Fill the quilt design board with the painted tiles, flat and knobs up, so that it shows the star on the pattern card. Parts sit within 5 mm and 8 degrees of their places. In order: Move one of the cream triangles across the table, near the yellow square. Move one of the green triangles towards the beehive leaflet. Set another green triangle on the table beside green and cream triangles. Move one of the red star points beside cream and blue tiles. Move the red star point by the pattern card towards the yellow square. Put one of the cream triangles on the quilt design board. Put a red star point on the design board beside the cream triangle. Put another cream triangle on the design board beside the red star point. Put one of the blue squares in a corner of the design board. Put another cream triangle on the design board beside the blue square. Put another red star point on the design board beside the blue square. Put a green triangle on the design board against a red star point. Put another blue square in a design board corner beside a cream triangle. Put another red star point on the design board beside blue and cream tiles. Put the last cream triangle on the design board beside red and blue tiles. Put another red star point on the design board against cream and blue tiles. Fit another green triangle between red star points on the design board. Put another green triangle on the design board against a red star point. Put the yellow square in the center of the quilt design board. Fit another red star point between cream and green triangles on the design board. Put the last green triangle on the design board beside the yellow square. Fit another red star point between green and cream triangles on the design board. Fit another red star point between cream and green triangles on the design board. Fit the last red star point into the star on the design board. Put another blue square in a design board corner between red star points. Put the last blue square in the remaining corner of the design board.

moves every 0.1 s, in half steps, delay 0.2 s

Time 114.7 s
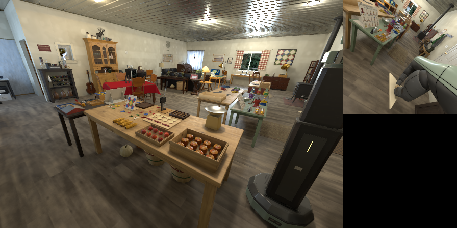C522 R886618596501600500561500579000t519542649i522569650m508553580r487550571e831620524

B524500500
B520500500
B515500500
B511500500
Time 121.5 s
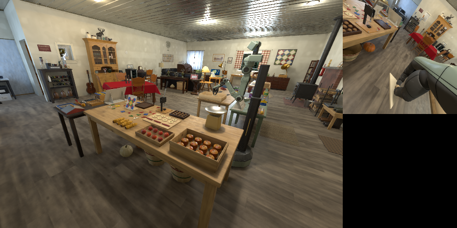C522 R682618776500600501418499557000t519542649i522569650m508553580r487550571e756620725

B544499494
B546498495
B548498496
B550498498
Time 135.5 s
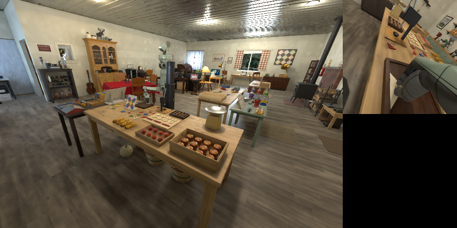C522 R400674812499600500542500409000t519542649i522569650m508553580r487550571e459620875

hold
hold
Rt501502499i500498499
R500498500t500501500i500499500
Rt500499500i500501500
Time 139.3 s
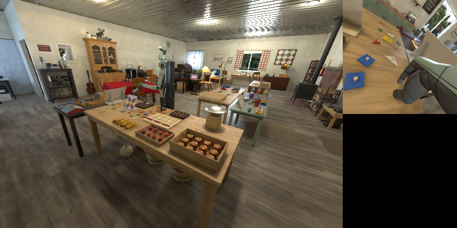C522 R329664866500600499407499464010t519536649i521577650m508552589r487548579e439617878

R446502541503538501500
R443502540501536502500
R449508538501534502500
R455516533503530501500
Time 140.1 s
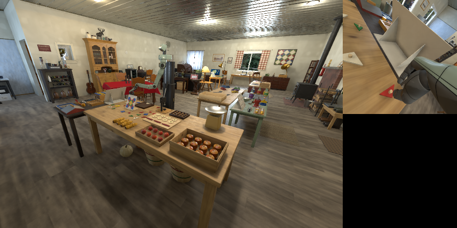C522 R308669881500600500400500509010t519536649i521577650m508552589r487548579e425612879

R502500499
hold
hold
hold
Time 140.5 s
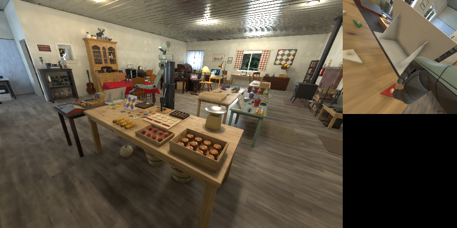C522 R309671881499600500400499509010t519536649i521577650m508552589r487548579e426612879

R502520499
R504540498
R502542499
R500530500
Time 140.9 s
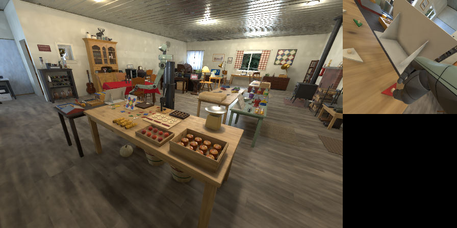C522 R309675881499600500400499509010t519536649i521577650m508552589r487548579e426612879

R501516502
hold
hold
hold
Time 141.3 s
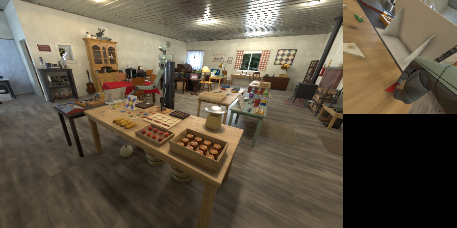C522 R309679881499600500400499509010t519536649i521577650m508552589r487548579e426612879

Rt500502500i500497500
Rt500506500i501494500
hold
Rt500505500i501494500
Rt500500499i500494500
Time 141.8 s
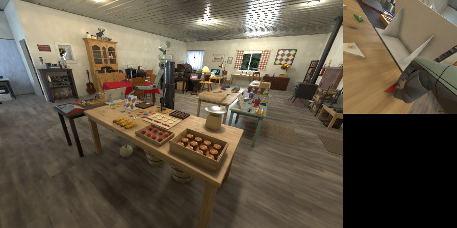C522 R309679881499600500400499509004t520539649i521572651m508552589r487548579e426612879

Ri500494500
Ri501494500
Rt501506499i501496498m500500499r500500499
R500498500t501509499i501496498m501500496r500500497
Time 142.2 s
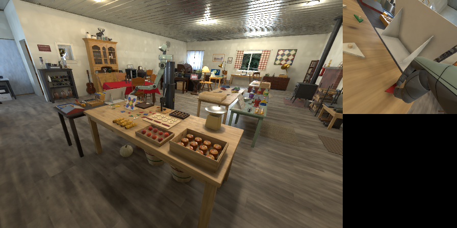C522 R309679881499600500400499509002t519539648i522567651m507552589r487548579e426612879

R500476500i501496498r500500496
R503450497500502500500t500507499m500500496
R521438478500508500500t500504499m500500496r500500497
R543438459499514498500t500504499r500501497
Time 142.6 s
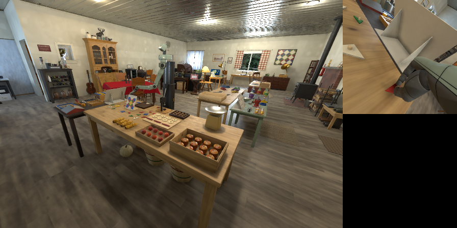C522 R309674881499600500400499510000t520542649i522568651m508552585r487548576e426613879

R561456440499518498500t501505499i500494498m500501497
R570478430500522500500r500501498
R573494428500524500500t501506498
R575498428499524498500m500500499r500501499
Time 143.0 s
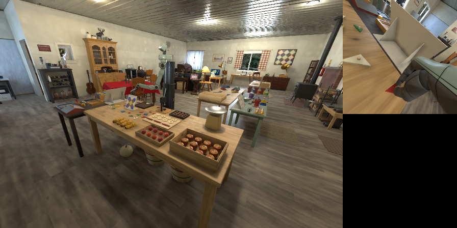C522 R321664869498600500403498523000t519541649i522567651m508553581r487549573e438616875

R574502426499524498500
R574502426499524498500
R576502425499524498500
R576502425501526497500
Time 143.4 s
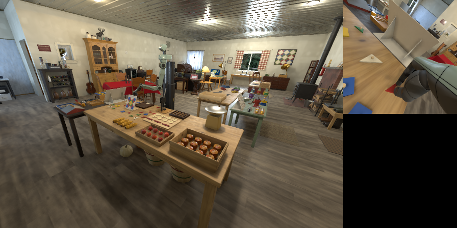C522 R337664853498600500409498541000t519542649i522568651m508553581r487550572e449619872

R574502426499526498500
R574502426499524498500
R574502426498524496500
R574502426498524496500
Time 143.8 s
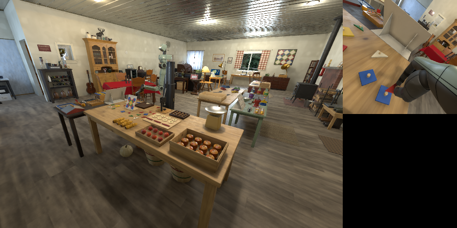C522 R354664837498600500418498557000t519542649i522568651m508553580r487550572e454619871

R576502425498524496500
R574502426501524497500
R569502433501522497500
R557502442498518496500
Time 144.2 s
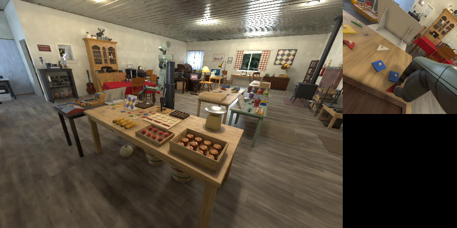C522 R370664821498600500430498572000t519542648i522568651m508553580r487550572e453618865

R536516462498512496500
R514526483
R505520496
Rt501505499
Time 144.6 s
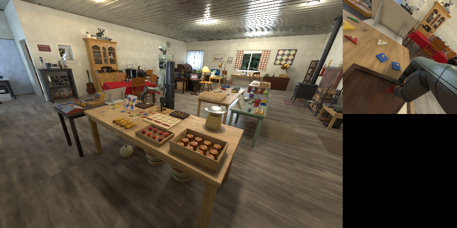C522 R379667813499600500437499578000t519542648i522568651m508553580r487550572e452618861

Rt501504499i501495498
Rm500500501r500499501
R500502500i501496499
R499514498500502500500t501505499
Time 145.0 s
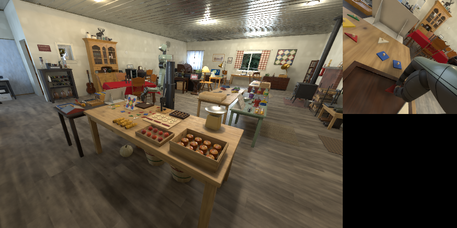C522 R379668813499600500437499578000t519541649i522567650m508553581r487550572e452618861

R499526498
R501524497
R502514499
R500510500
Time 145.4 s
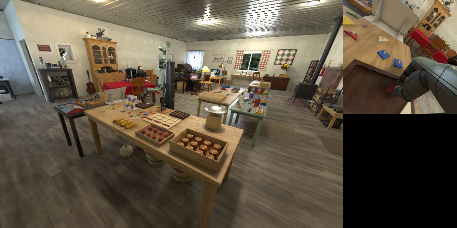C522 R379672812499600500438499578000t520542649i522568651m508553581r487549573e452618861

R498508501
R496506502
hold
R498502501
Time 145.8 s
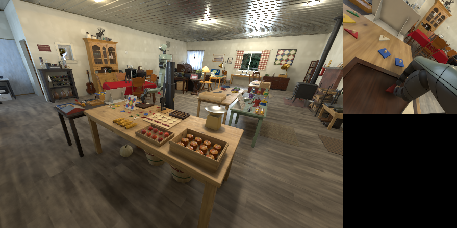C522 R378674812499600500438499578000t520542649i522568651m508553581r487549573e452618861

R498502501
hold
hold
Rt501503499i500496499m500500501
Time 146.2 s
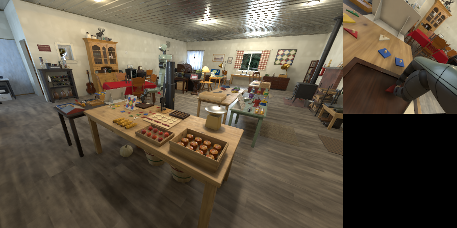C522 R378674813499600500438499578000t520541649i522568651m508553581r487549573e452618861

R500498500t500501500i500499500m500500501
Rt500499500i500501500m500500499
Rm500500499
Rt500499500i500501500
Rt500499500i500501500
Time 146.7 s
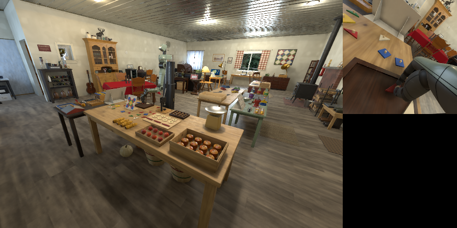C522 R378674813499600500438499578002t519540649i522569651m508553581r487549573e452618861

Rt500497500i500503500
R500494500t500494500i499508500m500500502r500500502
R497472503t500495500r500499504
R490450511t500498500m500501504r500499505
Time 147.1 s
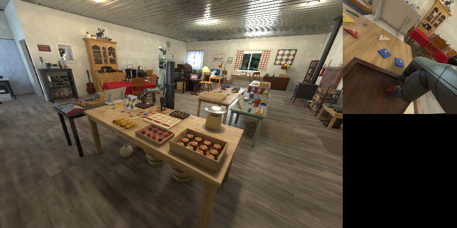C522 R378674813499600500438499578007t519537649i522572651m508553582r487549573e452618861

R468446536500496500500t500501500i499501499m500500503r500499504
R444452562500494500500r500500503
R431464576500494500500m500500503
R426472581500494500500
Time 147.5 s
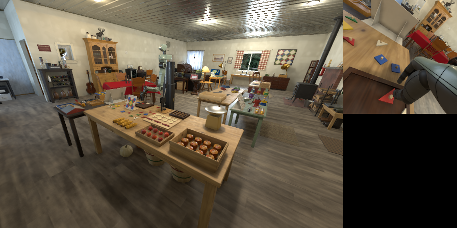C522 R371663820499600500436500577010t519536649i521576650m508553585r487548578e451618863

R424476581503494501500m500500502r500500501
R425478579503494501500m500500502
R431480572501494502500m500499502
R438482567501494502500
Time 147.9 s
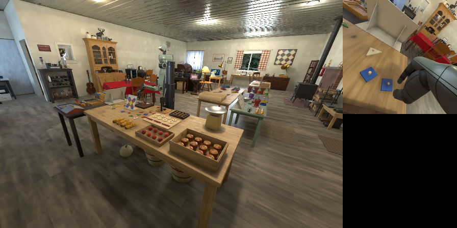C522 R355657838500600500432500574010t519536649i521577650m508553588r487548580e448618866

R451486552
R466490537502498504500
R482496519
R493498505
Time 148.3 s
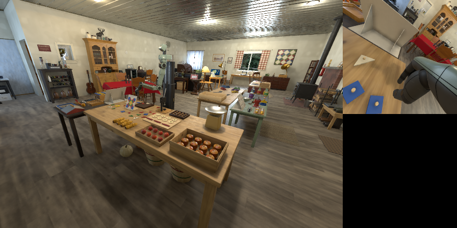C522 R344654850500600500430500571010t519536649i521577650m508552590r487548580e444617868

hold
hold
R501502502 B501500501
B507500501
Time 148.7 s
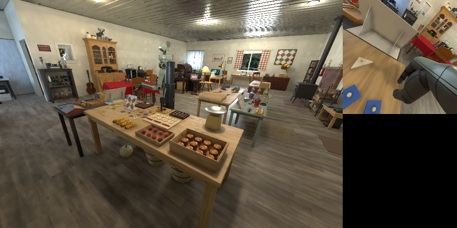C522 R343654850499600500430499571010t519536649i521577650m508552590r487548580e444617868

R500500500 B519500500
B532500500
B542500501
B549500501
